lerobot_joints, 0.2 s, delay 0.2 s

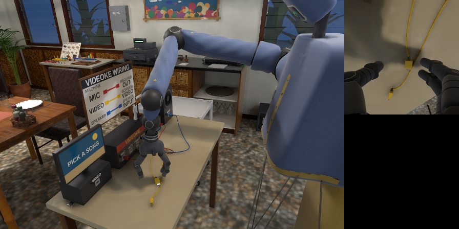R joints 103 9 -118 107 -59 3 -24, 659 104 58, 3 5 -100, -87 -50 -5, 82, tips 0 -53 177, 15 51 178, -15 51 178. Torso joints 680. Base. Camera 351 916 747, 22 -88 -42, -97 -23 -3
{"j1.pos": 103.2, "j2.pos": 9.0, "j3.pos": -118.2, "j4.pos": 106.7, "j5.pos": -59.0, "j6.pos": 3.3, "j7.pos": -23.9, "grip.pos": 54, "thumb_x.pos": 0.0, "thumb_y.pos": -53.2, "thumb_z.pos": 177.0, "index_x.pos": 15.2, "index_y.pos": 51.4, "index_z.pos": 178.3, "middle_x.pos": -15.2, "middle_y.pos": 51.5, "middle_z.pos": 178.3, "t1.pos": 680.1, "forward.pos": 0.0, "left.pos": 0.0, "turn_left.pos": 0.0}

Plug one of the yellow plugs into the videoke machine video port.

{"j1.pos": 102.8, "j2.pos": 7.7, "j3.pos": -120.0, "j4.pos": 107.4, "j5.pos": -56.6, "j6.pos": -2.4, "j7.pos": -25.6, "grip.pos": 55, "thumb_x.pos": 0.0, "thumb_y.pos": -54.4, "thumb_z.pos": 177.2, "index_x.pos": 15.2, "index_y.pos": 52.6, "index_z.pos": 178.5, "middle_x.pos": -15.2, "middle_y.pos": 52.7, "middle_z.pos": 178.5, "t1.pos": 678.7, "forward.pos": 0.0, "left.pos": 0.0, "turn_left.pos": 0.0}
